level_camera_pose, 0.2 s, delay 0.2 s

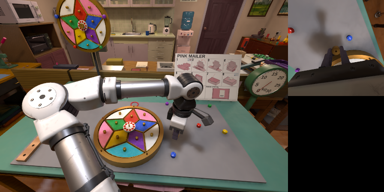R 132 403 308, 0 100 1, -44 1 -90, 24. Base. Head 4 35. Camera 1341, 0 57 82, 100 0 0
R533601327500600501456501410024 B500500500 E500500

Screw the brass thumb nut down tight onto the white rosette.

R510592333500600500486500401019
